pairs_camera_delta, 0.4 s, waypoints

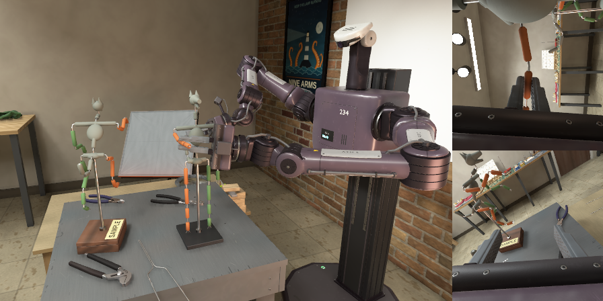R -131 -55 1119, -92 33 -20, -17 11 98, 80. L -105 -18 781, -98 -9 -19, -11 99 10, 11. Base. Camera 1281, 0 -96 -28

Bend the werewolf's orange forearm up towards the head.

R: position x=+0 y=+0 z=+0 rotation rx=-0.5 ry=+0.1 rz=+0.2 | L: position x=-1 y=-23 z=-5 rotation rx=-22.1 ry=+2.3 rz=-8.2 grip=-11 | base forward=+0 left=+0 turn_left=+0.1
